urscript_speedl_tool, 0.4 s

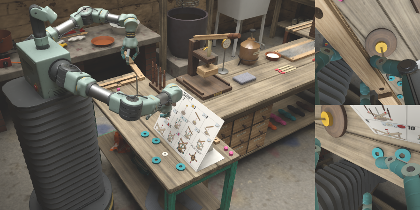R -3 1022 1429, -31 83 47, 5 51 -86, 102, tips 0 -85 146, 20 12 147, -60 34 147. L -174 890 1820, -5 100 -3, 93 6 36, 56, tips 0 13 145, 38 -29 146, -38 -28 146. Base. Camera 1959, 0 56 83, 100 1 0

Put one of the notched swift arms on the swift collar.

speedl(in_tool([0.000, 0.000, 0.000, 0.00, 0.00, 0.00]), a=5) # right
rq_move(72) # right
set_thumb([0.000, 0.000, 0.000]) # right
set_index([0.000, 0.000, 0.000]) # right
set_middle([0.000, 0.000, 0.000]) # right
speedl(in_tool([-0.066, -0.006, 0.065, 0.02, -0.01, -0.25]), a=5) # left
rq_move(181) # left
set_thumb([0.000, 0.000, 0.000]) # left
set_index([0.000, 0.000, 0.000]) # left
set_middle([0.000, 0.000, 0.000]) # left
set_base([0.000, 0.000, 0.000])
